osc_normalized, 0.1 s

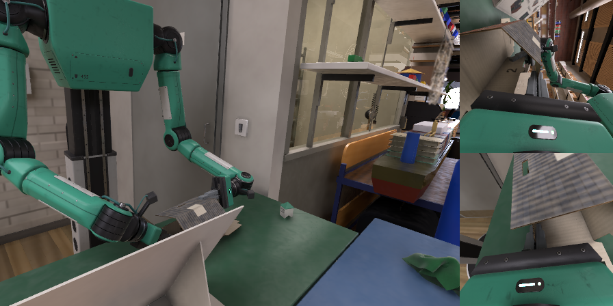R 464 29 37, -16 80 -58, 98 21 2, 1. L 461 166 124, 6 -100 -3, -23 -4 97, 1. Base. Camera 1081 -341 488, -69 69 -24, 69 72 7

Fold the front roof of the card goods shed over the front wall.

[0.000, 0.000, 0.000, 0.000, 0.000, 0.000, 1.00, -0.020, -0.006, -0.012, 0.011, -0.036, -0.001, 1.00, 0.000, 0.000, 0.000]
